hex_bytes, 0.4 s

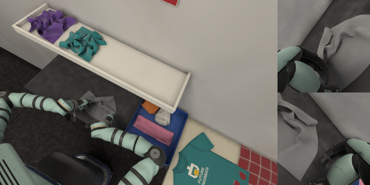R -76 913 254, 0 100 0, 42 0 91, 33, tips 12 16 104, 17 62 105, 4 62 105. L -234 926 343, 0 100 0, -63 0 -78, 31, tips 13 -17 105, 18 -61 105, 4 -61 105. Base. Camera 1776, 10 89 45, 99 -12 0

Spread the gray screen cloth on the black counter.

81E81A8DA7FE8027F596F80080080080080080080080080080880D9738008008009B7800800800800800800800800800800800800
